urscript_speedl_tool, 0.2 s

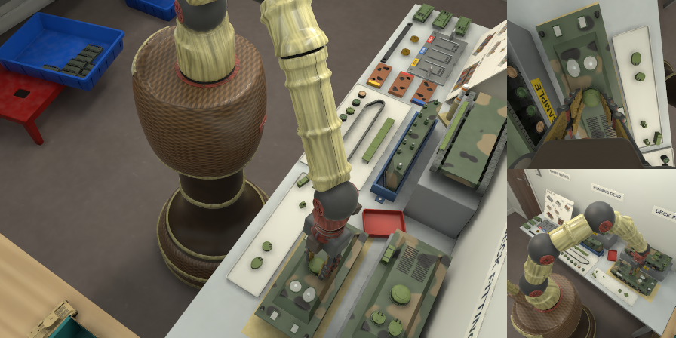R 153 986 453, 0 100 0, -67 0 74, 39. Base. Camera 1089, 0 80 59, 100 0 0

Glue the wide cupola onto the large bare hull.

speedl(in_tool([0.000, 0.000, 0.000, 0.00, 0.00, 0.00]), a=5)
rq_move(151)
set_base([0.000, 0.000, 0.00])
